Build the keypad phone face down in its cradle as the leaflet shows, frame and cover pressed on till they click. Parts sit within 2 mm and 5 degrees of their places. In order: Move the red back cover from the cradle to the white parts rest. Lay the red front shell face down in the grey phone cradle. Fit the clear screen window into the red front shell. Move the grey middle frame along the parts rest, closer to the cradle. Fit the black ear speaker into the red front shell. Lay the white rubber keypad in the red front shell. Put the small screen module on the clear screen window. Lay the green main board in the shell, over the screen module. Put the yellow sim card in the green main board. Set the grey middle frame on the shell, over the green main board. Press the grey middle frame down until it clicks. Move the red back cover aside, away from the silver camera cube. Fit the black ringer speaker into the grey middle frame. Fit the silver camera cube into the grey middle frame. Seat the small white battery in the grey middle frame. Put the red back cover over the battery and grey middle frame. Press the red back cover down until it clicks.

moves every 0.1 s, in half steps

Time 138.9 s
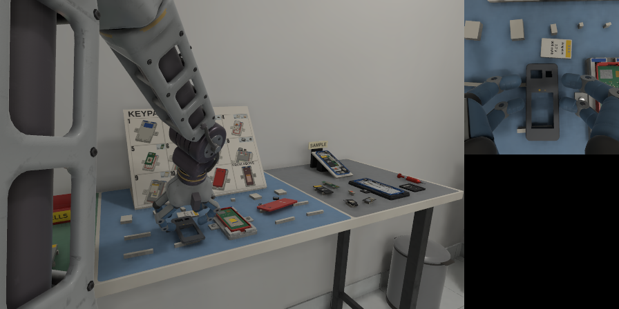C513 R471572400479587545591500542050t518467632i518533632m482533632r482467632e469466293

R500510500
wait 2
Rt500502499i500498499m500498499r500502499
Rt500505499i500495499m500495499r500505499
Rt500505499
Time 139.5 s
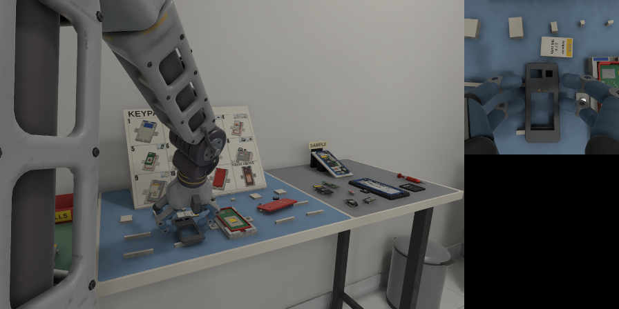C513 R471572400479587545591500542046t518469631i518531631m482531631r482469631e469466294

Rm500496500
Rt500502500i500499500m500499500r500501500
Rt500504499i500497498m500496498r500505498
Rt500505498i500493497m500492497r500508497
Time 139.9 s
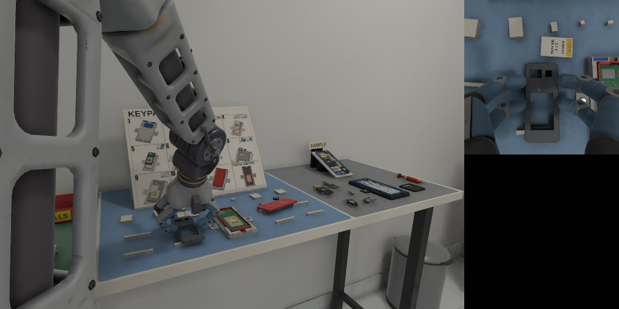C513 R471572400479587545591500542039t518473631i518528631m482530631r482470631e469466294

Rt500506498i500492497m500490496r500510496
hold
hold
R500492500
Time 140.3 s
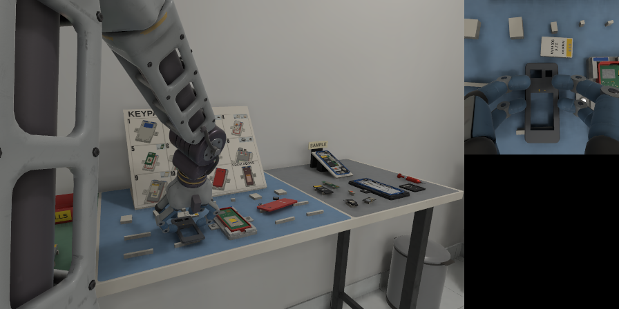C513 R471572400479587545591500542025t518479629i518520628m482530631r482470631e469466294

R503480502t500495502i500506503m500496500r500504500
R513464506501500498500r500505500
R528456512502502497500m500495499r500505499
R552460526501502494500m500494499r500506499
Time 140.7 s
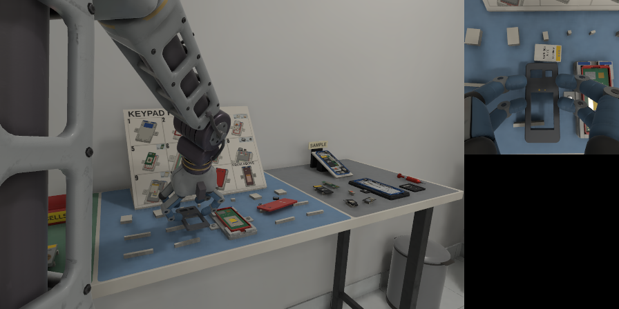C513 R475565402481587546591498542035t518474631i518526631m482530632r482470632e469466292

R574472536503500492500t500499500m500493498r500506498
R583490537503500495500r500507498
R578504534504500500500m500492497r500508497
R565518528505498503500
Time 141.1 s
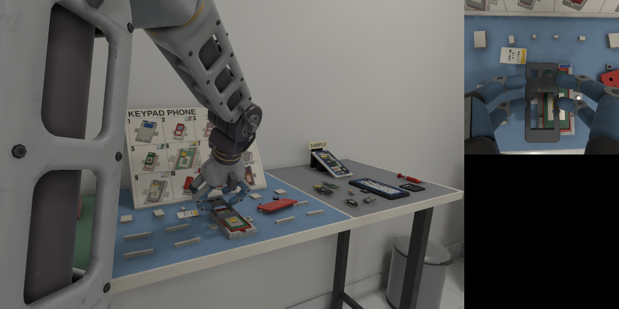C513 R492563409482586548591496542037t518474630i518526631m482530632r482470632e473467298

R547524520m500491497r500509497
R526522511502500501500r500509496
R510518504m500490496r500510496
R502510501m500489496
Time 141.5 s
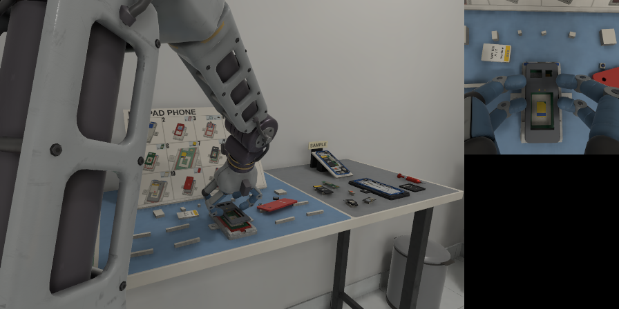C513 R496567411481585548591496542037t518474630i518526631m482530632r482470632e477469304

R500504500r500511496
Rm500488495r500512495
hold
Rm500487495r500513495
R499504497506500499500m500486494r500513494
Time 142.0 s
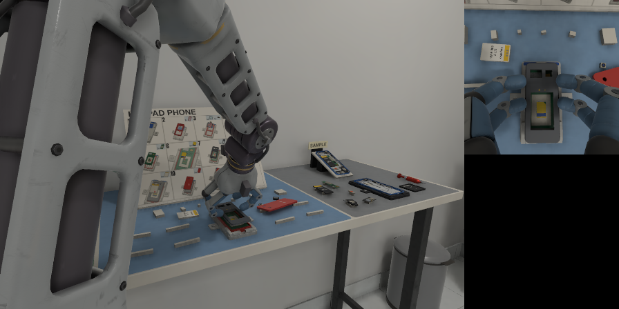C513 R496568411481585549591496542037t518474630i518526631m482530632r482470632e477469304

R500506496508500498500r500514494
R500506496m500485494
R499506497503500499500m500485493r500515493
R499504497m500484493
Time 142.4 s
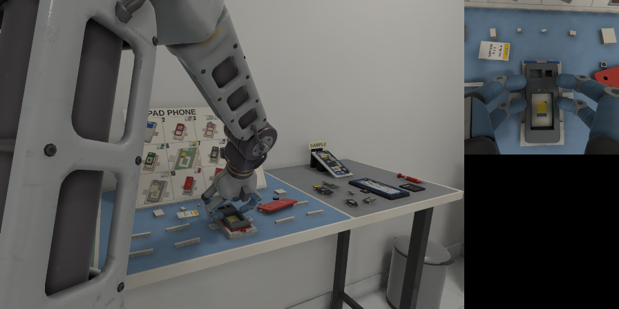C513 R496569411482583552591493542037t518474630i518526631m482530632r482470632e476469303

R499502497r500516493
R498502499495500504500m500483492
R500504500491500506500r500517492
Rm500482491
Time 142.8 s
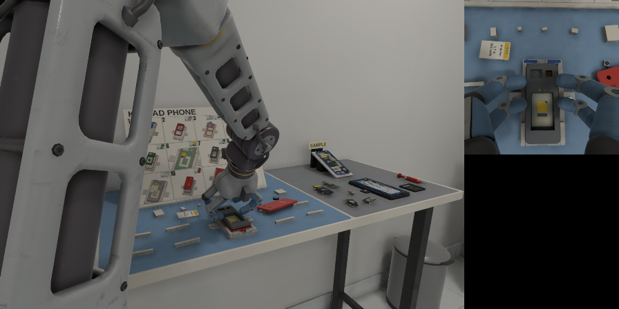C513 R496570411480585549591497542037t518474630i518526631m482530632r482471631e477469304

Rm500481491r500517492
Rr500518492
Rm500480490
Rt500497500i500503500m500482491r500516492
R500500500t500494501i500507501m500485492r500512494
Rt500492504i500508504m500487497r500510498
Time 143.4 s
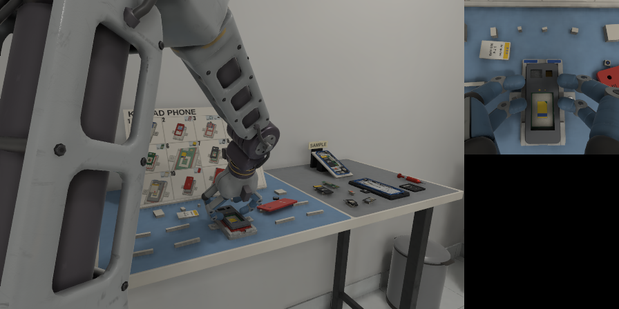C513 R496570411479585549591497542042t518471631i518529631m482530631r482471631e477469304

Rm500488498r500509499
Rm500489499r500509500
Rm500490499r500508500
Rm500492499r500506500
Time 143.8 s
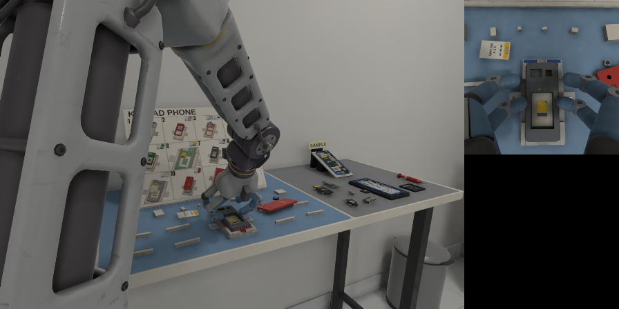C513 R497569410479585549591497542054t518465634i518535635m482530634r482471633e477469304

Rm500493499r500505500
Rm500494499r500504500
Rm500495499r500502500
Rm500496499r500501500
Rt500500501m500497500r500500501
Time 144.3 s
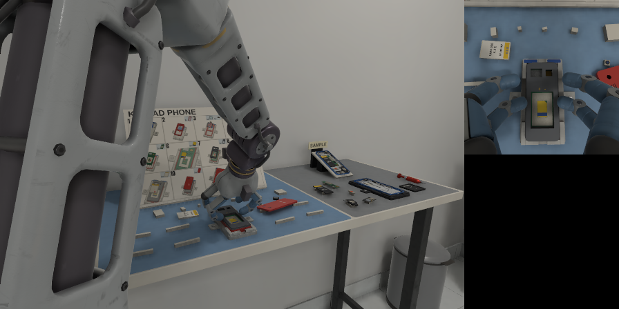C513 R497569410480585549591497542054t518465634i518535635m482530634r482471634e477469304

Rm500498500r500499501
Rm500499500r500498501
Rm500501500r500497501
Rr500496501
